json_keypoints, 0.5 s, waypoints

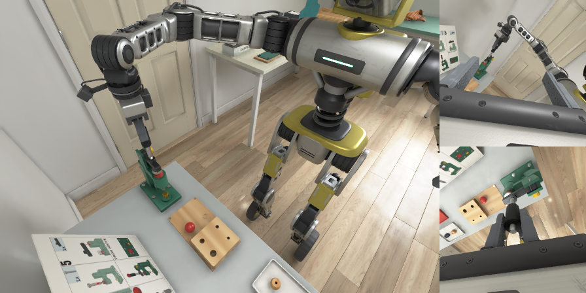R 527 -289 325, 0 0 -100, -31 -95 0, 25. L 359 226 529, 25 -97 -7, -88 -25 41, 110. Camera 684 157 700, -50 -50 -71, -70 71 -1
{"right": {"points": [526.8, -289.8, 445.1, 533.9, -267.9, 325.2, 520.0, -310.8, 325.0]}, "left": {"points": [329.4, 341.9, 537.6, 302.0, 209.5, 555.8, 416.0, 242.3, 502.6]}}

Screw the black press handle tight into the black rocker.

{"right": {"points": [526.7, -290.1, 439.2, 530.2, -280.1, 319.2, 523.7, -299.4, 319.1]}, "left": {"points": [329.3, 342.2, 537.5, 301.9, 209.8, 555.8, 415.9, 242.6, 502.6]}}
